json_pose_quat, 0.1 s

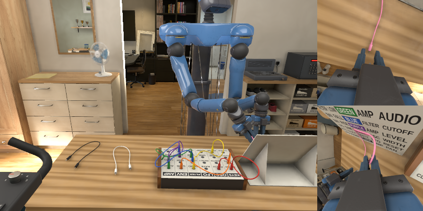R 577 161 932, 11 58 -80, 42 -76 -49, 10. L 434 268 878, 15 2 -99, 11 -99 -1, 29. Base. Camera 1521 -324 1469, -94 0 -35, -1 100 1
{"right": {"position": [0.577, 0.161, 0.932], "rotation": [0.289, -0.930, -0.191, -0.120], "gripper": 0.010}, "left": {"position": [0.434, 0.268, 0.878], "rotation": [0.007, -0.996, -0.056, -0.074], "gripper": 0.029}, "base": [0.000, 0.000, 0.000]}

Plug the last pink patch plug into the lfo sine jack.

{"right": {"gripper": 0.000}, "left": {"position": [0.423, 0.266, 0.842], "rotation": [0.002, -0.999, -0.020, -0.025]}}
